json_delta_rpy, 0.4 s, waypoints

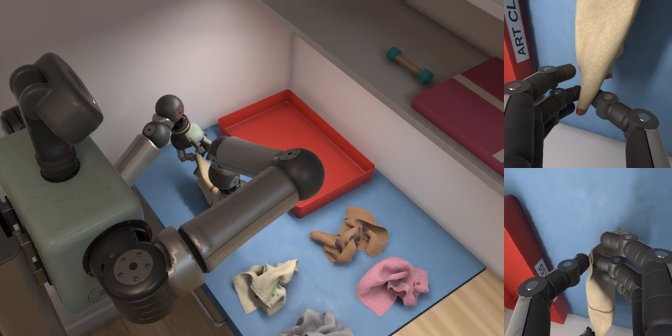R 489 67 113, 30 14 -94, -95 9 -29, 0, tips 0 -7 143, 23 22 147, 0 11 144, -23 22 146. L 506 314 110, 31 0 -95, -95 7 -31, 0, tips 0 6 142, 23 -22 147, 0 -12 144, -23 -21 146. Base. Camera -91 -763 1349, 41 55 -73, 81 -59 1

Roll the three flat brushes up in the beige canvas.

{"right": {"position": {"x": 24.2, "y": 20.5, "z": 2.1}, "rotation": {"roll": 0.6, "pitch": -2.2, "yaw": 0.0}, "thumb": {"thumb_x": 0.0, "thumb_y": 7.8, "thumb_z": -3.6}, "index": {"index_x": 0.0, "index_y": -0.1, "index_z": 0.1}, "middle": {"middle_x": 0.0, "middle_y": -9.4, "middle_z": -3.6}, "ring": {"ring_x": 0.0, "ring_y": -0.1, "ring_z": 0.1}}, "left": {"position": {"x": 23.5, "y": 21.0, "z": 2.9}, "rotation": {"roll": 0.0, "pitch": -2.2, "yaw": 0.3}, "thumb": {"thumb_x": 0.0, "thumb_y": -6.4, "thumb_z": -3.0}, "index": {"index_x": 0.0, "index_y": 0.2, "index_z": 0.0}, "middle": {"middle_x": 0.0, "middle_y": 7.6, "middle_z": -3.0}, "ring": {"ring_x": 0.0, "ring_y": 0.5, "ring_z": -0.6}}}
